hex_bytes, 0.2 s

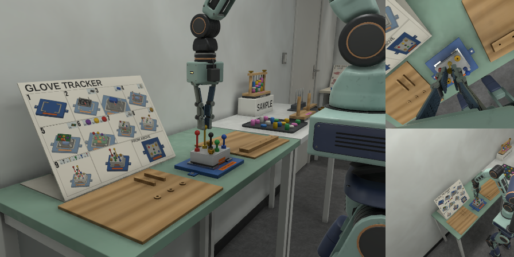R 37 195 965, 1 100 2, 82 -1 57, 13. Base. Camera 1147, 0 22 98, 100 -1 0

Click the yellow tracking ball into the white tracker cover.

7FE8027E2800800800F37800800800
